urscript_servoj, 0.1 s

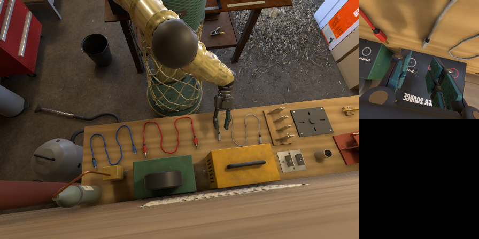R joints 107 -10 40 112 50 83 -26, 657 99 82, 79 -25 -56, 30 95 -1, 40. Torso joints 787. Camera 890 -181 974, -33 9 -94, 25 97 0
servoj([1.8608, -0.1745, 0.7036, 1.9609, 0.8771, 1.4508, -0.4467])
rq_move(163)
set_torso([0.787])

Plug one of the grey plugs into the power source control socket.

servoj([1.8331, -0.1784, 0.6824, 1.9161, 0.8657, 1.4319, -0.4525])
